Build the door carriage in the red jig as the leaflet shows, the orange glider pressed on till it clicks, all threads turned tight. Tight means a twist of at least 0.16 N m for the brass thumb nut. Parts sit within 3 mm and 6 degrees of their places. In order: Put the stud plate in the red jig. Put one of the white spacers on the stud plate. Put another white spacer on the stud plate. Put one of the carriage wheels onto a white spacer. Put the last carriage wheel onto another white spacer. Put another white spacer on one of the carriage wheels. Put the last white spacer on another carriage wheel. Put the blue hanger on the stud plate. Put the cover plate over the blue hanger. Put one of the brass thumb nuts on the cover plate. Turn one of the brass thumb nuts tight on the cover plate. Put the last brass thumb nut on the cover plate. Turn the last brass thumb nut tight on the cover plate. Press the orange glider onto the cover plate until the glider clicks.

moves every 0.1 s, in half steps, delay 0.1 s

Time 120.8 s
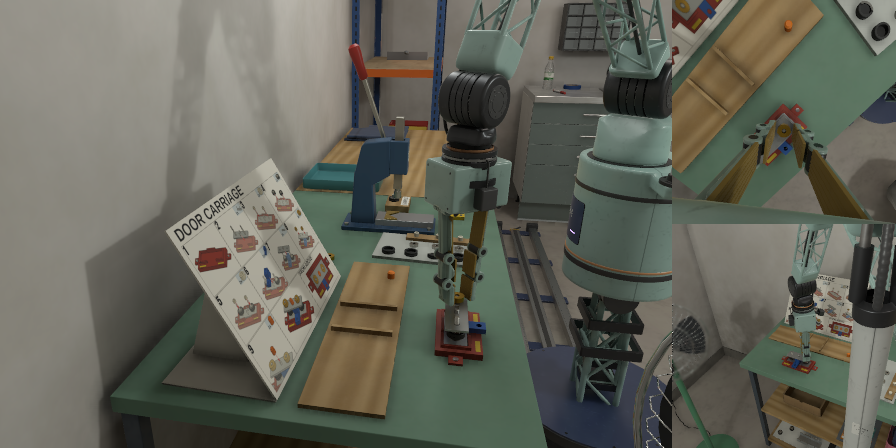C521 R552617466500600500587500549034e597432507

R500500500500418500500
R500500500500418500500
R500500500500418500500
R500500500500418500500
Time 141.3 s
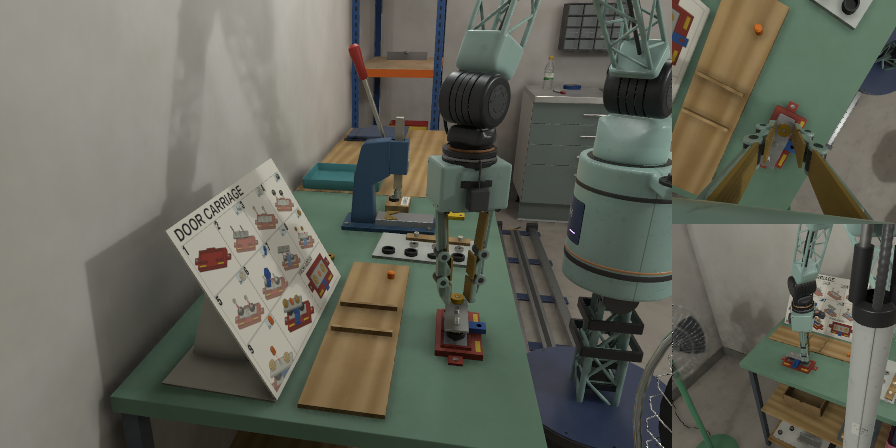C521 R552617466500600500598500521034e597432507

R500500500500418500500
R500500500500418500500
R500500500500418500500
R500500500500418500500
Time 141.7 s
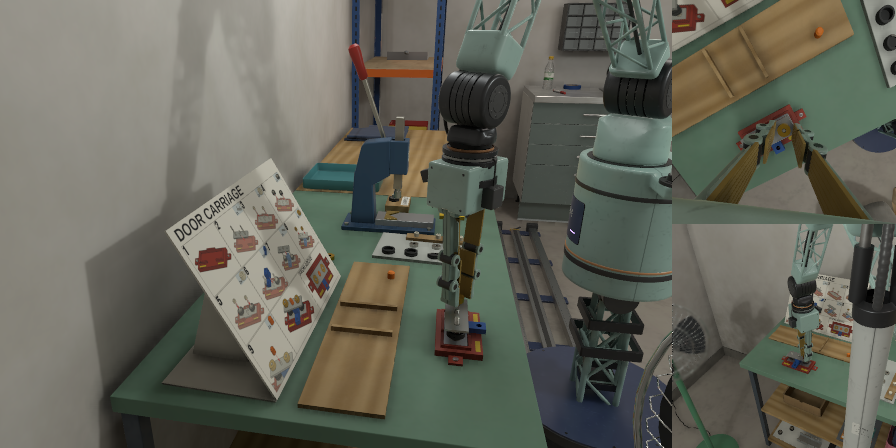C521 R552617466500600500569500573034e597432507

R500500500500418500500
R500500500500418500500
R500500500500418500500
R500500500500430500500
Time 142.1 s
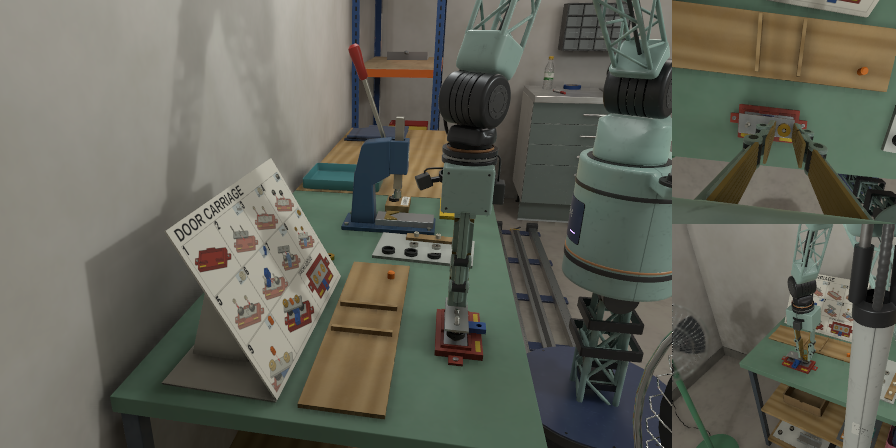C521 R552617466500600500514500599034e597432507

R500500500500452500500
R500500500500466500500
R500500500500472500500
R500500500500474500500
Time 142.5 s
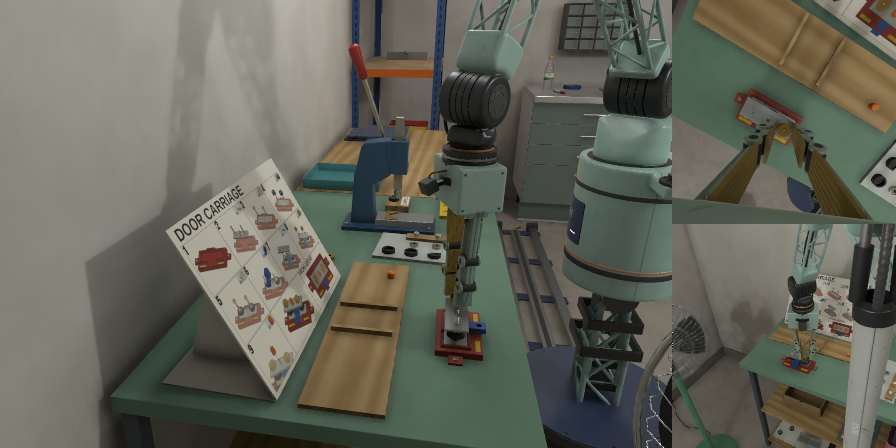C521 R552617466500600500479500598034e597432507

R500500500500474500500
R500500500500474500500
R498500500500472500500
R498500500500470500500
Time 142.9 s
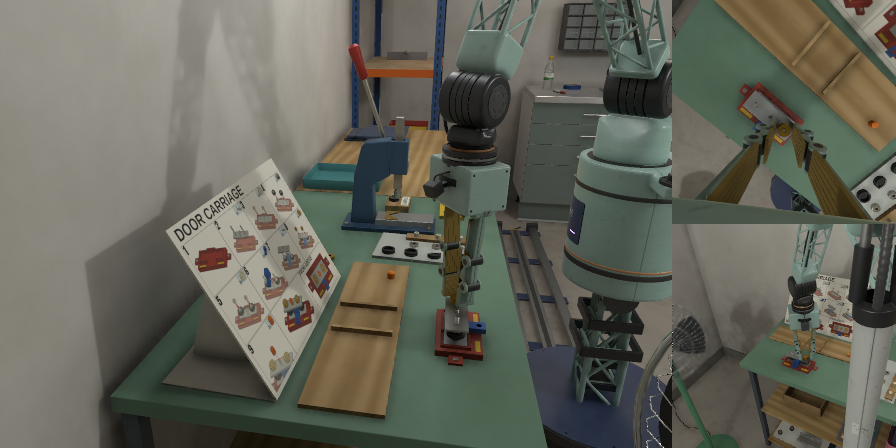C521 R552617466500600500460500592034e597432507

R500500500500452500500
R500500500500432500500
R500500500500420502500
R500500500500418502500
